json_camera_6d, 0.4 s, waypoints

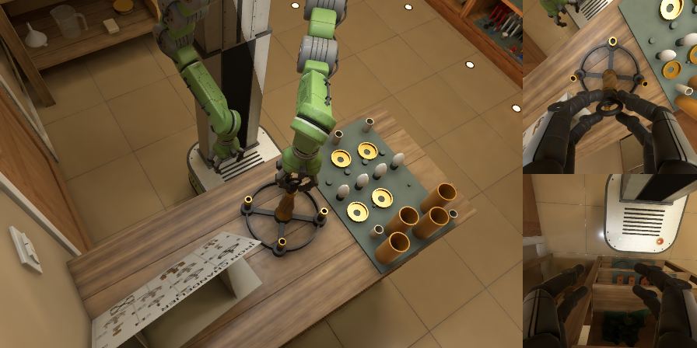R -132 -46 1527, -8 48 87, 80 -50 35, 70, tips 18 -43 147, 18 43 147, -18 43 147, -18 -43 147. L 86 18 1062, -8 48 88, 99 11 3, 18, tips 18 16 146, 18 -17 146, -18 -17 146, -18 17 146. Base. Camera 2029, 8 -47 -88
{"right": {"position": [-0.132, -0.046, 1.527], "rotation": [-0.600, -0.725, 0.338, 0.796, -0.497, 0.346], "gripper": 0.070, "thumb": [0.018, -0.043, 0.147], "index": [0.018, 0.043, 0.147], "middle": [-0.018, 0.043, 0.147], "ring": [-0.018, -0.043, 0.147]}, "left": {"position": [0.086, 0.018, 1.062], "rotation": [0.077, -0.873, 0.481, 0.994, 0.106, 0.034], "gripper": 0.018, "thumb": [0.018, 0.016, 0.146], "index": [0.018, -0.017, 0.146], "middle": [-0.018, -0.017, 0.146], "ring": [-0.018, 0.017, 0.146]}, "base": [0.000, 0.000, 0.000]}

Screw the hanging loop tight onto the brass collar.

{"right": {"position": [-0.132, -0.046, 1.527], "rotation": [-0.600, -0.725, 0.339, 0.796, -0.496, 0.347], "gripper": 0.070, "thumb": [0.018, -0.043, 0.147], "index": [0.018, 0.043, 0.147], "middle": [-0.018, 0.043, 0.147], "ring": [-0.018, -0.043, 0.147]}, "left": {"position": [0.086, 0.018, 1.061], "rotation": [0.174, -0.859, 0.481, 0.981, 0.191, -0.014], "gripper": 0.005, "thumb": [0.019, 0.015, 0.146], "index": [0.018, -0.014, 0.146], "middle": [-0.018, -0.015, 0.146], "ring": [-0.018, 0.013, 0.146]}, "base": [0.000, 0.000, 0.000]}
